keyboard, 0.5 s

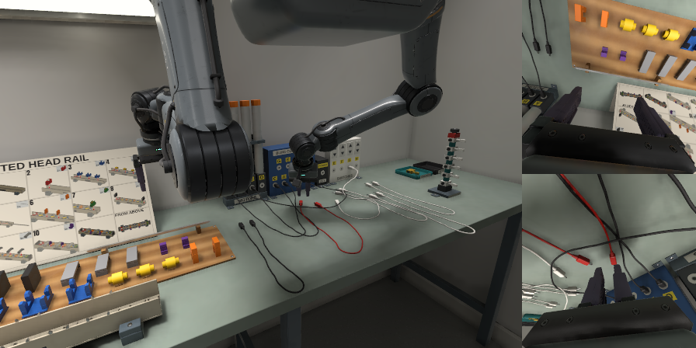R 138 367 901, 8 90 43, -98 0 18, 20. L -274 225 673, -10 97 23, -91 0 -42, 94. Base. Camera 428, -2 31 95, 100 5 0

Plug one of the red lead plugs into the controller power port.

R> a6 f28 w13
